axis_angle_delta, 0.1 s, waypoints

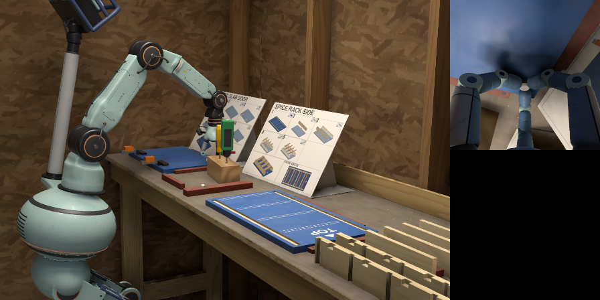R 485 46 19, 1 -1 -100, 99 -16 1, 10, tips 0 -14 132, 12 6 132, -11 6 132. Base. Camera -620 -2127 548, 46 87 -19, 88 -47 0

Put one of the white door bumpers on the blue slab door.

position: 0.0 0.0 -0.2; rotation: 0.98 -0.07 -0.18 0.6; gripper: 0.0; thumb: 0.0 0.2 -0.1; index: -0.2 -0.1 -0.1; middle: 0.2 -0.1 -0.1
base: 0.0 0.0 0.0
